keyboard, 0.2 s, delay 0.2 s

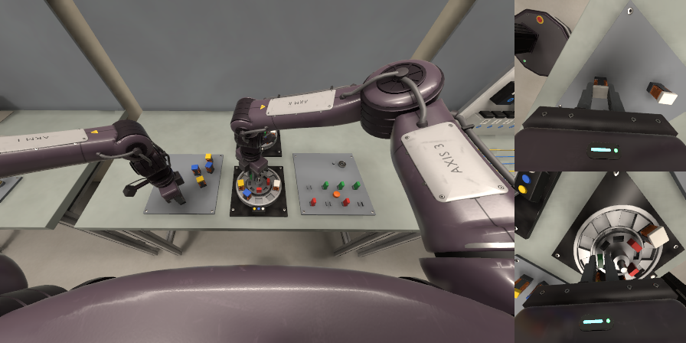R -18 561 364, 1 100 -1, 71 -1 -70, 15. L -281 570 279, 0 100 0, -54 0 84, 25. Base. Head 0 55. Camera 609, 0 83 56, 100 0 0

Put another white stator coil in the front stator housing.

R> d3 r29 q1 L> d8 r30 w3 x25
